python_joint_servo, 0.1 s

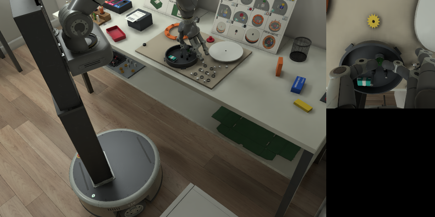R joints -1 49 6 102 -22 33 75, 605 49 887, 2 -3 -100, 41 -91 4, 9, tips 0 -19 159, 30 95 176, 0 13 160, -30 103 173. Torso joints 881. Base. Camera -29 -1152 1847, 24 65 -72, 90 -43 -9
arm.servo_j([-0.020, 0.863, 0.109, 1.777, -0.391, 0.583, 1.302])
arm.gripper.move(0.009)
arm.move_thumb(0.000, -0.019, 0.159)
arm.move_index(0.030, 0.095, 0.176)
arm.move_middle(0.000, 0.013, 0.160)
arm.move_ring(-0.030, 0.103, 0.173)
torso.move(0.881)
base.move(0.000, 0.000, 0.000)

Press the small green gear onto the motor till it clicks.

arm.servo_j([-0.021, 0.870, 0.107, 1.773, -0.390, 0.580, 1.304])
arm.gripper.move(0.000)
arm.move_thumb(0.000, -0.003, 0.149)
arm.move_middle(0.000, -0.010, 0.145)
arm.move_ring(-0.030, 0.108, 0.170)
